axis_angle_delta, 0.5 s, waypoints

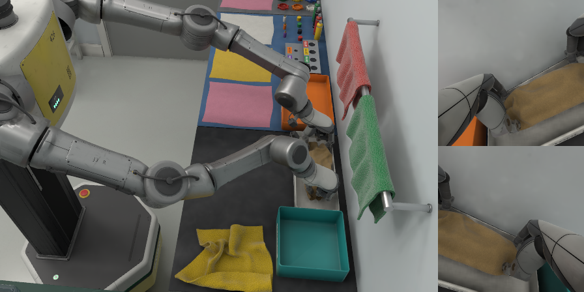R 852 -77 23, 2 10 -99, 99 -17 0, 14, tips 15 29 134, 17 72 136, 7 47 76, -11 44 67. L 858 96 24, 1 -10 -99, -100 -3 0, 24, tips 14 -23 134, 16 -80 136, 7 -47 80, -11 -43 71. Base. Camera 608 -766 1036, -5 64 -77, 100 7 0

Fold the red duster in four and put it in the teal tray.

right position: -0.3 -0.5 0.5; rotation: 0.01 -1.00 -0.02 0.5; gripper: 2.0; thumb: -0.2 -0.6 0.1; index: -0.1 0.6 0.0; middle: 0.0 0.0 0.4; ring: 0.0 -0.1 0.4
left position: -0.3 0.6 0.4; rotation: -0.09 -1.00 -0.01 0.2; gripper: 2.8; thumb: -0.1 0.3 0.0; index: 0.0 -0.2 0.0; middle: 0.0 0.0 0.0; ring: 0.0 -0.1 0.0
base: 0.0 0.0 0.0
